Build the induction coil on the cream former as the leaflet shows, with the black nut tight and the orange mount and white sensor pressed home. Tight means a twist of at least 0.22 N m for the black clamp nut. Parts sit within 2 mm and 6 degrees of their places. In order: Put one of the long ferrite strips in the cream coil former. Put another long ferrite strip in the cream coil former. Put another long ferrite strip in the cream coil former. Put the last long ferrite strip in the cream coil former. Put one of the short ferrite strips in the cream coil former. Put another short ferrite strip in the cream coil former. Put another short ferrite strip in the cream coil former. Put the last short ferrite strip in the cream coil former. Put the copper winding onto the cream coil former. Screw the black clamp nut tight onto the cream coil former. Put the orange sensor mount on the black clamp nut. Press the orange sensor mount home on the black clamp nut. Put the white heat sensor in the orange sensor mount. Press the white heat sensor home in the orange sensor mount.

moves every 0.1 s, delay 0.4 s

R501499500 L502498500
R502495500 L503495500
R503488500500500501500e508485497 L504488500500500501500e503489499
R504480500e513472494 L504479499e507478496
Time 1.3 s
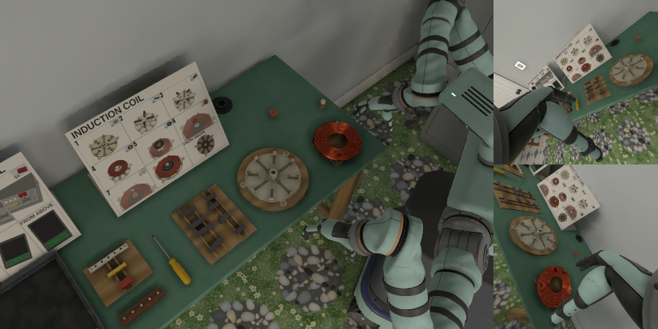C558 R588742437505600501414504551081t513490603i518589604m503590605e634691495 L545717338500600500589500454081t513510603i518411604m503410605e587726280

R505473499e513467493 L505473498e510470495
R504471499e512469493 L505471499e509468496
R501473500500500500500e511471494 L502472501e508469498
R499478502e509475495 L500476502e507472498
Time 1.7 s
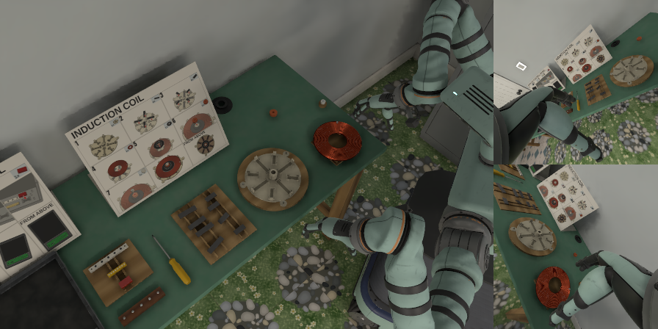C558 R589737437504600501414503551081t513490603i518589604m503590605e637684493 L545712338499600500589500454081t513510603i518411604m503410605e588721280

R499481502e507477496 L499480501e508475497
R500481501e506478496 L500481501e508475496
R501480500e506477495 L501480501e508474497
R501481501e506478495 L501480501e507475498
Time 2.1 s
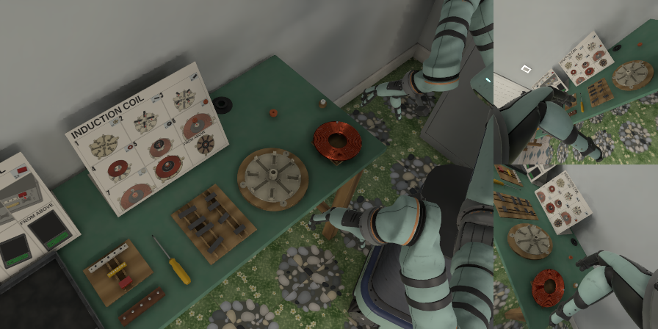C558 R590726436504600501414503551081t513490603i518589604m503590605e642673491 L546701337499600500589500454081t513510603i518411604m503410605e591710279

R501485502e504481496 L501484501e506478498
R500492502e501485497 L499491502500500500500e505483497
R499498501499500500500e499493498 L499498502
hold
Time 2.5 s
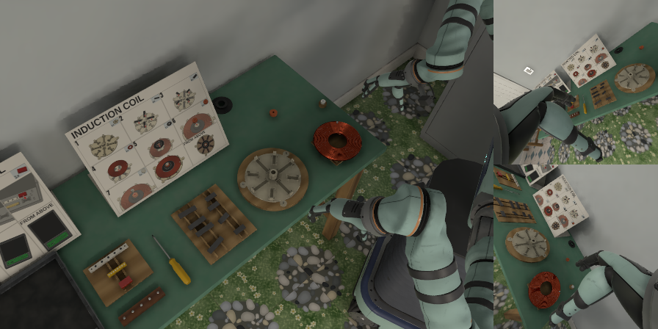C558 R589717437504600501414503551081t513490603i518589604m503590605e646660488 L545692338500600500589500454081t513510603i518411604m503410605e595695277

R501499501500500500500
hold
hold
B501502499
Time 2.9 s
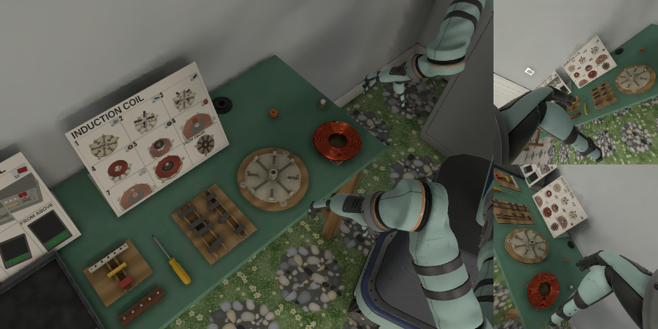C558 R588716437505600501414504551081t513490603i518589604m503590605e646656487 L545691338500600499589500454081t513510603i518411604m503410605e596691276

B504508494
B509517487
B515526481
B520534475
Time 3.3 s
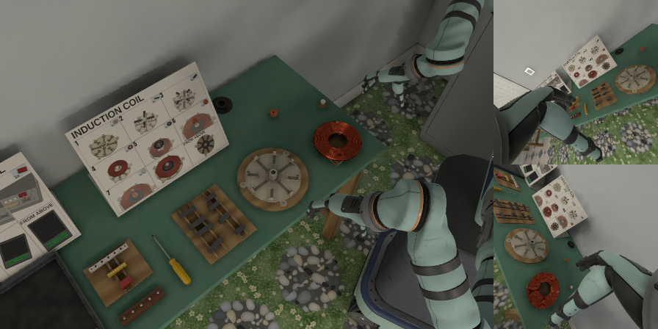C558 R588716437505600501414504551081t513490603i518589604m503590605e646656487 L545691338500600500589500454081t513510603i518411604m503410605e596691276

B524542469
R499498498 B527548465
B530552462
B532555459
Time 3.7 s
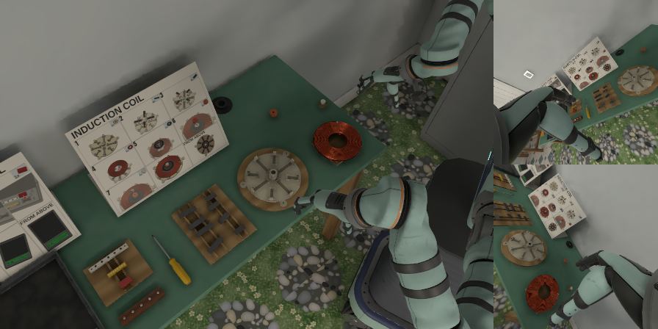C558 R581716436505600500417504556081t513490603i518589604m503590605e642656482 L532691340500600499586500449081t513510603i518411604m503410605e579691275

B533556458
B533555458
B532554459
B530551462
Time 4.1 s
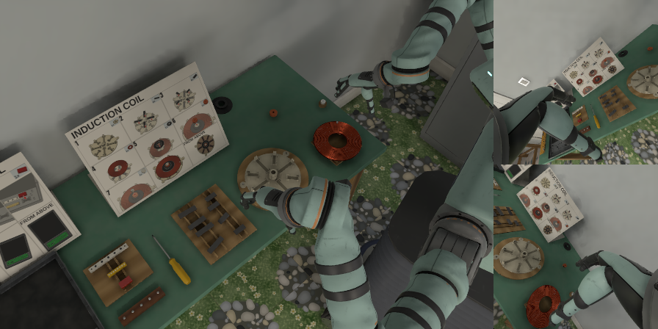C558 R565715433505600500424504565081t513490603i518589604m503590605e631656472 L505691343500600500579500439081t513510603i518411604m503410605e545691273

B527546466
B523540471
B518532476
B513523483
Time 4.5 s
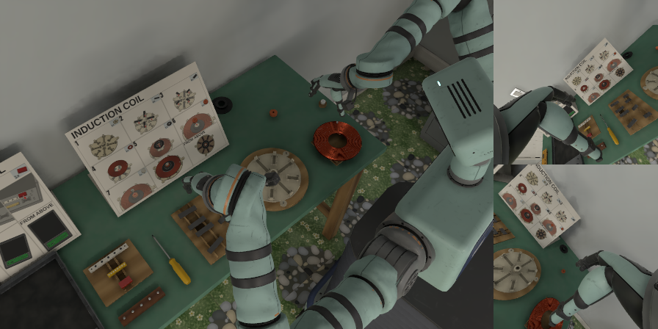C558 R548716432505600499433504574081t513490603i518589604m503590605e619656463 L477691351500600500571500430081t513510603i518411604m503410605e508690277

B508514490
B503506496
hold
hold
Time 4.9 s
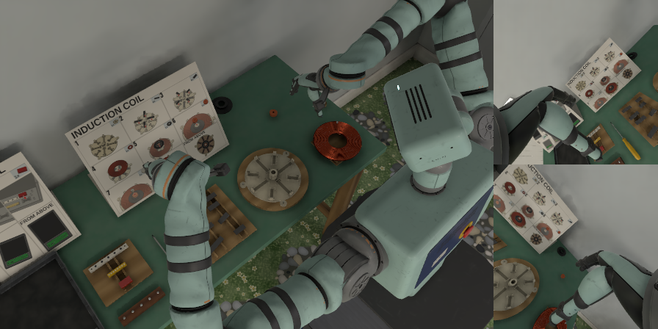C558 R537716433505600499439504579081t513490603i518589604m503590605e611656459 L460691357500600500566500425081t513510603i518411604m503410605e487690281

hold
hold
hold
hold
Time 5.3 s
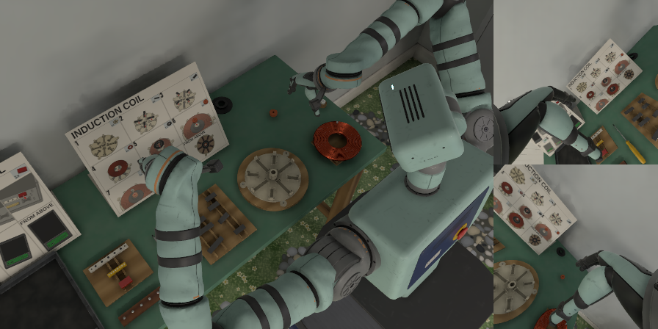C558 R537715433505600499439504579081t513490603i518589604m503590605e610656458 L460690358499600500565500424081t513510603i518411604m503410605e484690281

hold
hold
hold
R501499500i501500500
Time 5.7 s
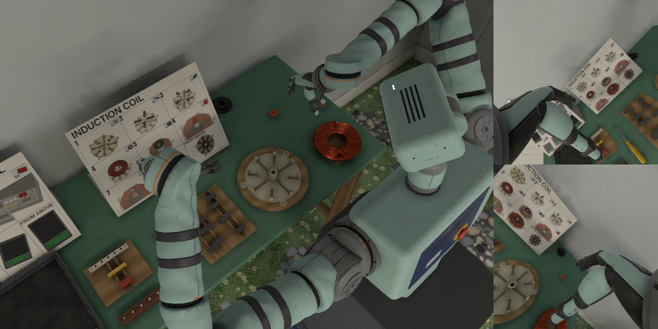C558 R537716433505600499439504579081t513490603i518589604m503590605e610656458 L459691358500600500565500424081t513510603i518411604m503410605e484691281

Rm501500500
Ri502500500m502500500
hold
hold
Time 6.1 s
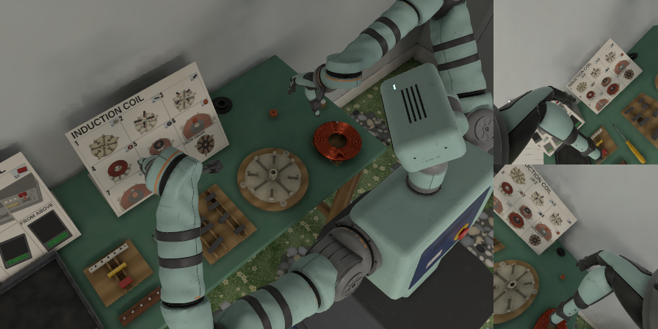C558 R537715433505600499439504579081t513490603i518589604m503590605e610656458 L460691358500600500565500424081t513510603i518411604m503410605e485691281

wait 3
Lm500501500
Li498500500m500516499
Li496500500m500537488
Li496500500m501548468
Li497500500m502538463
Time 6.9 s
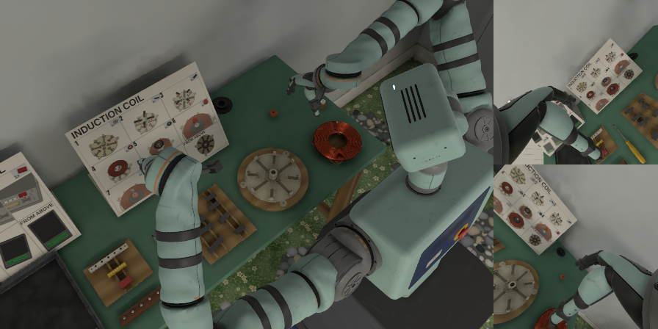C558 R537715433505600499439504579081t513490603i520589604m505590605e610656458 L460691358500600500565500424081t513510603i518411604m503410605e485691281

Lm502518471
hold
Lm500502494
Lm500500496
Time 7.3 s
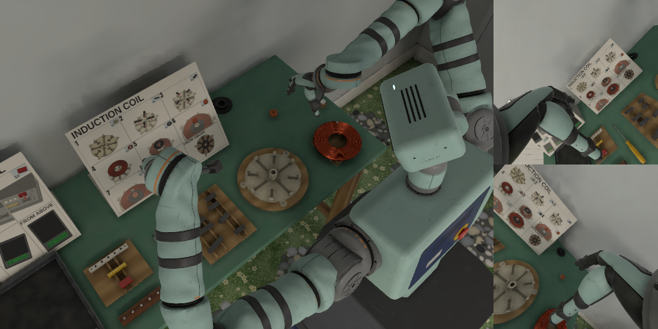C558 R537715433505600499439504579081t513490603i520589604m505590605e610656458 L460691358500600500565500424066t513510603i514411604m504453587e485691281

R502500502500499500500
R503507512499496500500
R506518529497490500500 Lm500500499
R513532545496484499500
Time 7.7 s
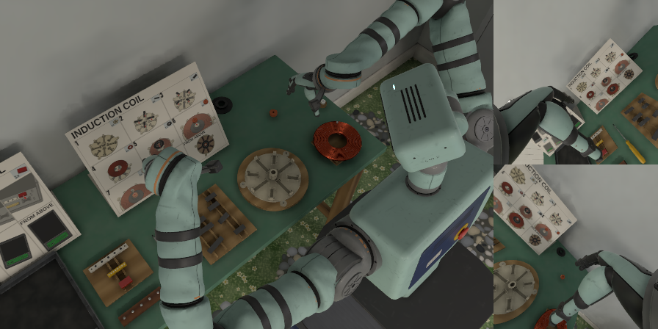C558 R537715433505600499439504579081t513490603i520589604m505590605e610656458 L460691358500600500565500424061t513511603i513411604m505464565e485691281

R524545555496480500500e548539531
R536555556497477502500e562543526
R548559549499477503500e569543516 L502498499
R556558538501479504500
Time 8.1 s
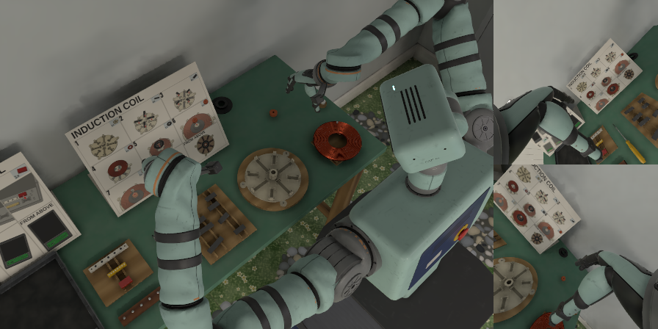C558 R539724445506600496428507569081t513490603i520589604m505590605e619665467 L459691357500600500565500424061t513511603i513411604m505463563e484691281

R556550525502482504500
R550538515503486504500
R536525507503491503500
R519512502501495501500
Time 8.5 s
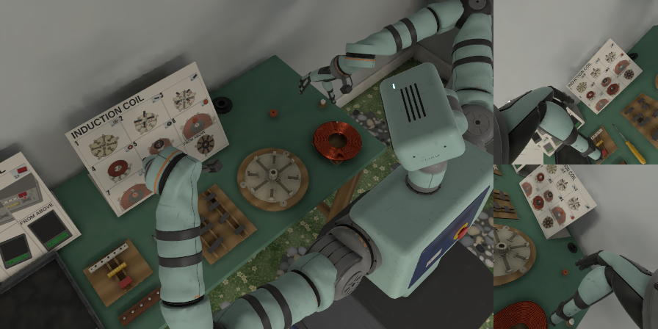C558 R555747465505600495410506544081t513490603i520589604m505590605e640679474 L460691358500600500565500424061t513511603i513411604m505463562e484691281

R506503500
R501500500500500500500
hold
hold
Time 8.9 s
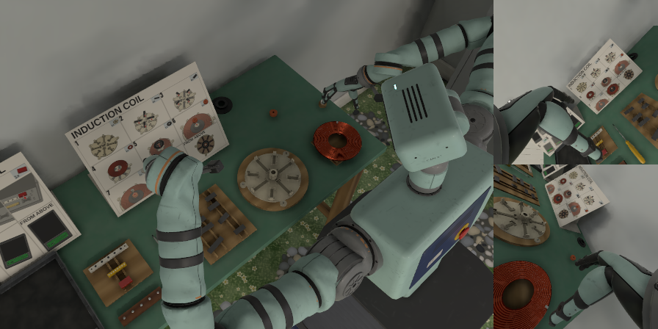C558 R574762471500600500403500526081t513490603i520589604m505590605e664688469 L460691358500600500565500424061t513511603i513411604m505463562e484691281

hold
hold
R501497499
hold
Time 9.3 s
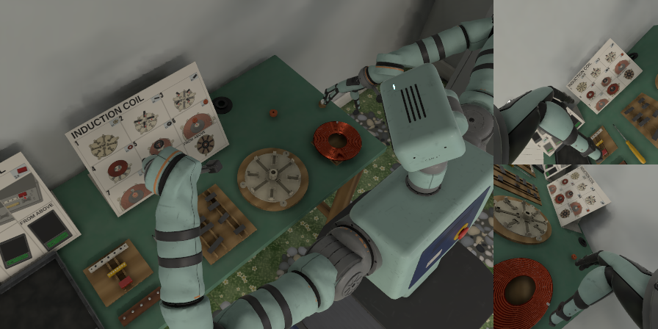C558 R574763471500600500403500526081t513490603i520589604m505590605e665688469 L460691358500600500565500424061t513511603i513411604m505463562e484691281

hold
R501498499
hold
hold
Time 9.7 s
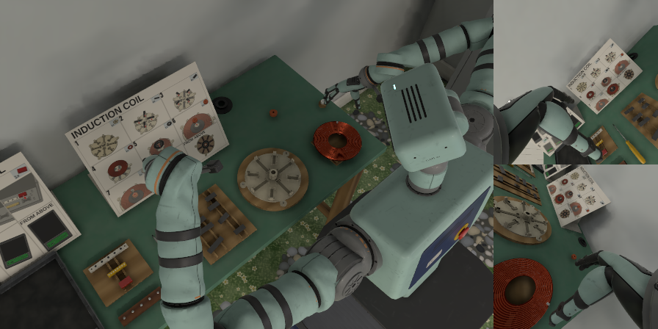C558 R575762471500600500403500526081t513490603i520589604m505590605e665688469 L460691358500600500565500424061t513511603i513411604m505463562e484691281

L501499500
L499502501500499500500
L497506502500497499500
L495510503500496499500
L494514505500495499500e496504504
L492518507500493499500e495505505
L491521510500493499500e495505505
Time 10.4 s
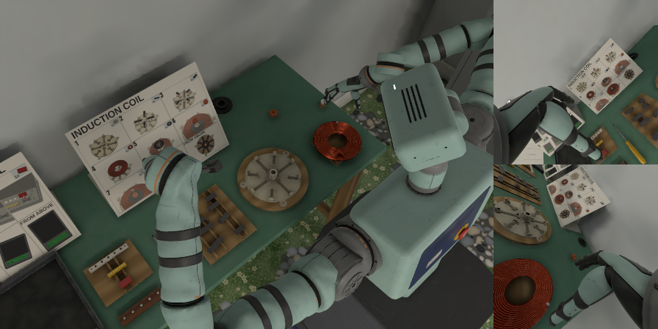C558 R575762471500600500403500526081t513490603i520589604m505590605e665688469 L459692358500600500566500425061t513511603i513411604m505463562e484691281

L490526511499492499500e495506504
L490529512499492500500e494507506
L491532513500492500500e493509507
L493535515500493500500e493508507
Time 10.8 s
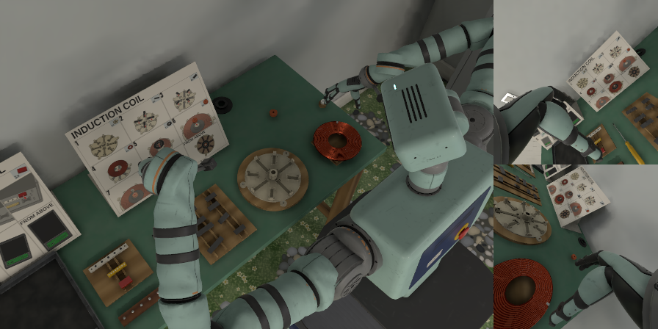C558 R575762471500600500403500526081t513490603i520589604m505590605e665688469 L455700361502600499573498431061t513511603i513411604m505463562e483693283

L495537516500494501500e493506509
L497538517500494502500e492507510
L499539518501495502500e491509513
L502540518501497502500e492507511
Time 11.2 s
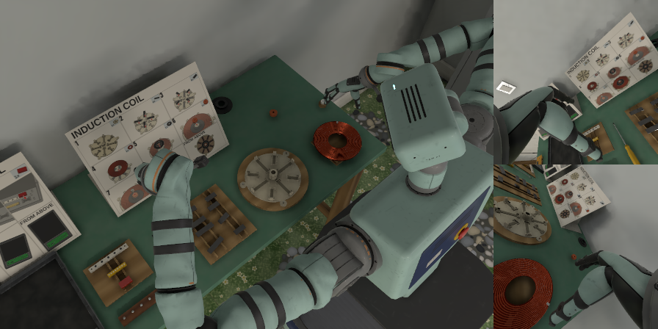C558 R575762471500600500403500526081t513490603i520589604m505590605e665688469 L451714367503600498580496441061t513511603i513411604m505463562e480696286

L505540517501497502500e492505513
L508538515e493502513
L510537513501500501500e493503514
L512535511501501502500e494501513
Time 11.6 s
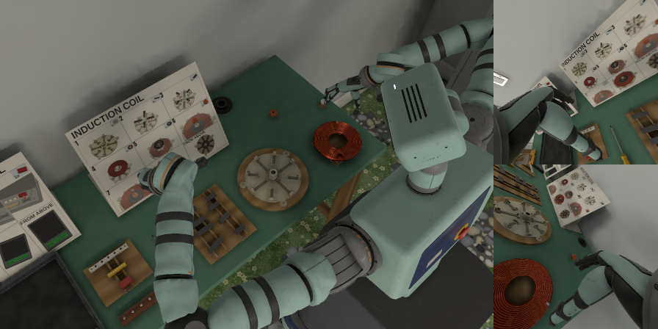C558 R575762471500600500403500526081t513490603i520589604m505590605e665688469 L449732375501600498585498448061t513511603i513411604m505463562e476699290

L514532509e494499513
L515530507501502501500e495498513
L516527504501503501500e496497511
L517526501501503500500e497498511
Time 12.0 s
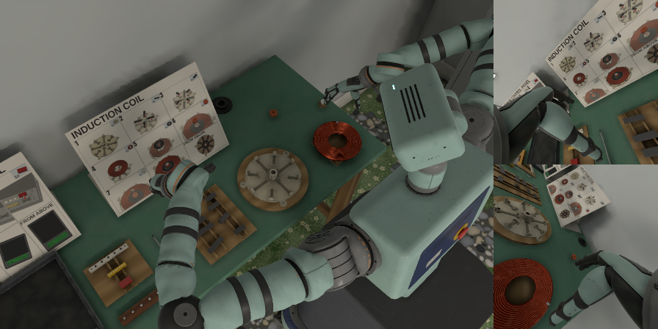C558 R574762471500600500403500526081t513490603i520589604m505590605e665688469 L452749382499600498586500449061t513511603i513411604m505463562e474699296

L516522500501503499500e497498509
L515519498500503499500e498496509
L514516496500503499500e498496507
L512513496500503499500e499497506
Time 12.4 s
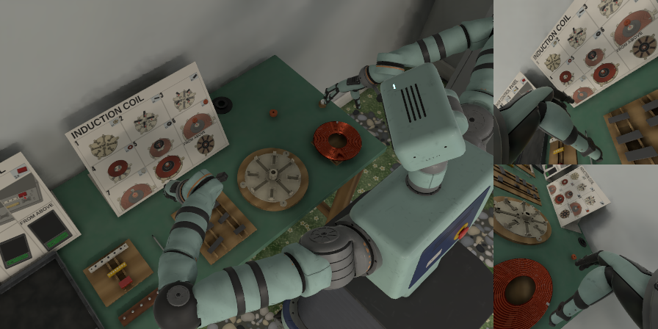C558 R575762471500600500403500526081t513490603i520589604m505590605e665688469 L458763385497600499584502446061t513511603i513411604m505463562e472698301

L510510496500502499500e499496507
L508507496500502499500e499497504
L506504497e500497504
L504502497
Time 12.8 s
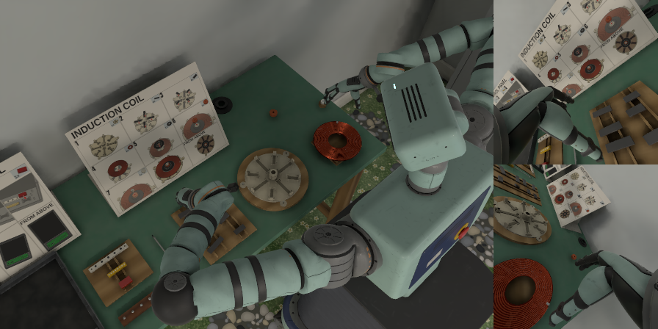C558 R575762471500600500403500526081t513490603i520589604m505590605e665688469 L465771384499600500582501442061t513511603i513411604m505463562e471696304

L502501499
hold
hold
hold
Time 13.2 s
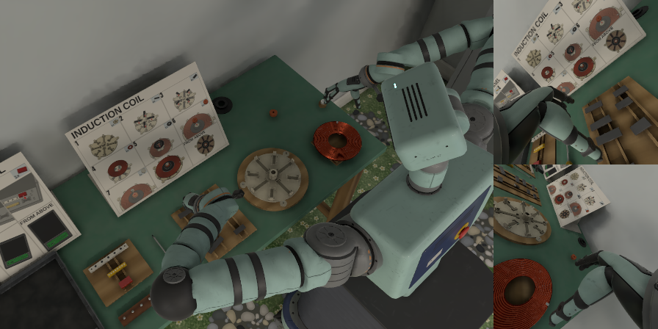C558 R575762471500600500403500526081t513490603i520589604m505590605e665689469 L468775383500600500580500441061t513511603i513411604m505463562e471695305

L501498499
Lt500499500i500501500
L504502495t500494501i499506501
L508507490t500489501i500511501
L514513483t500485501i500515501
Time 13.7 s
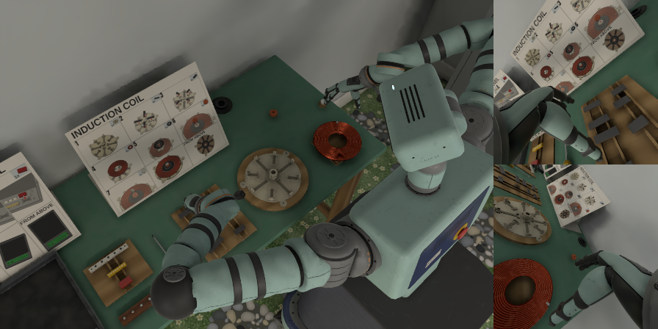C558 R575762471500600500403500526081t513490603i520589604m505590605e665689469 L468775383500600500580500441061t513511603i513411604m505463562e471695305

L519519477t500487500i500514500
L521521475t500488500i500513500
L520520476t500487500i500512500
L516515481t500486500i500512500
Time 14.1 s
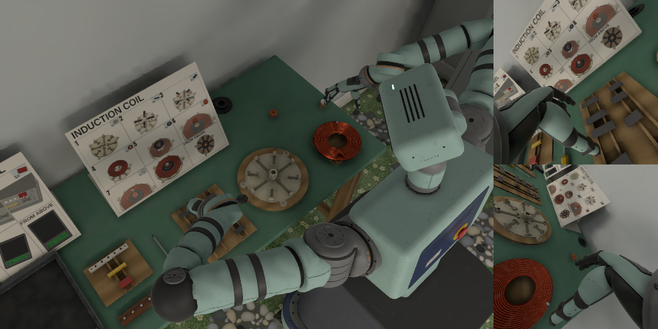C558 R575762471500600500403500526081t513490603i520589604m505590605e665689469 L471779379500600500580500441046t513501605i513422605m505463562e471696303

L511510487t500489500i500511500
L506505493t500491500i500505500
L502501497t500498500i500504500
L501499499t500497500
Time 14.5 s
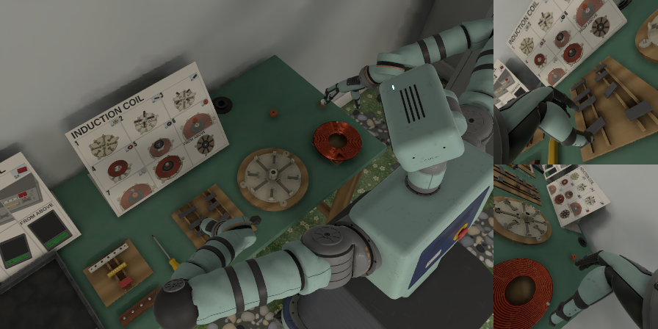C558 R575762471500600500403500526081t513490603i520589604m505590605e665689469 L479787370500600500580501441026t513488605i513435605m505463562e472700300

Lt500496499i500507499
Lt499500500i499500500
Lt500499500i500499500
hold
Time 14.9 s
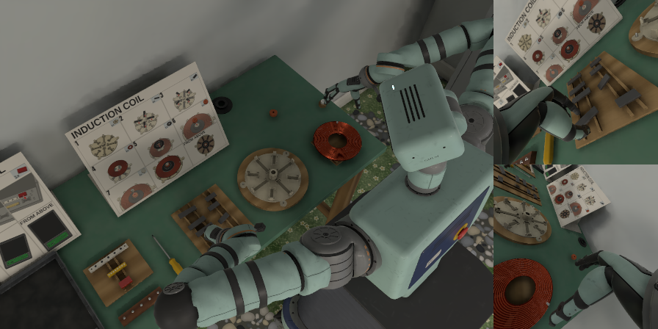C558 R575762471500600500403500526081t513490603i520589604m505590605e665689469 L481789367500600500580500441013t513479605i513444605m505463562e472701299

Li500499500
hold
hold
hold
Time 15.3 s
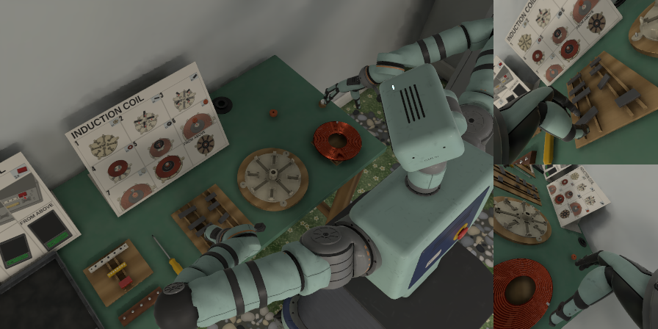C558 R575762471500600500403500526081t513490603i520589604m505590605e665689469 L481789367500600500580500441011t513477604i513444605m505463562e472701299

L501498499
hold
L501498499
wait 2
L496504502500501500500
L493510504500502499500
L495511503
L498510501500501500500
hold
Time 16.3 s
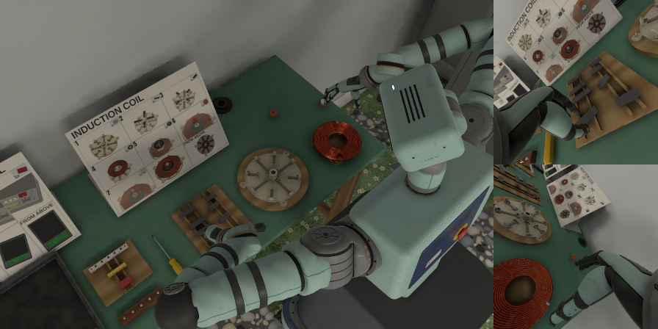C558 R575762471500600500403500526081t513490603i520589604m505590605e665689469 L480790367500600500580500440011t513477604i513444605m505463562e472702300

hold
hold
L500499499t500495500i500504500
hold
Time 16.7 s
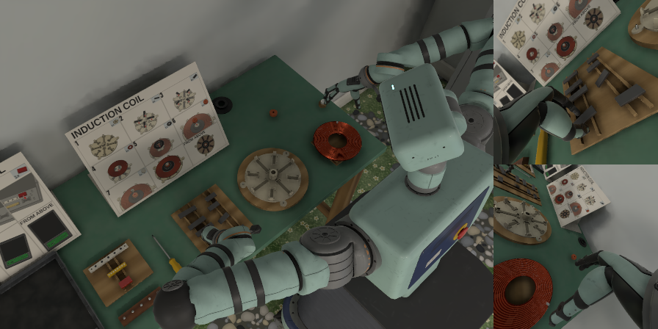C558 R574762471500600500403500526081t513490603i520589604m505590605e665689469 L478794368501600500579499439011t513477604i513444605m505463562e471704301

Li500504500
Lt500497499
Lt500496499i500503499m500500498
Li501504499m500500497
Lt500496499
